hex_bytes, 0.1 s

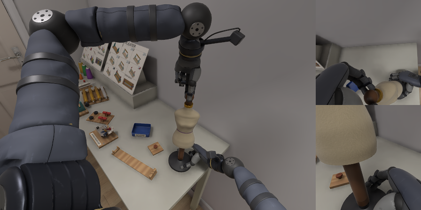R 109 614 418, -75 66 5, -2 -9 100, 66, tips 20 6 125, 24 87 125, 8 87 125, -10 41 64, -21 39 58. L 102 278 418, -7 94 -34, -17 -34 -92, 21, tips 15 -28 124, 23 -65 125, 6 -63 125, -10 -41 58, -21 -40 52. Base. Head 45 37. Camera 1439, 0 60 80, 100 0 0

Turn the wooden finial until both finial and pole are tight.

80080080080080080055C800800800800800800800800800800800800800800800804802802802703AB0EF38008008008008008008008008007FA7F67F4800800800800800800800800
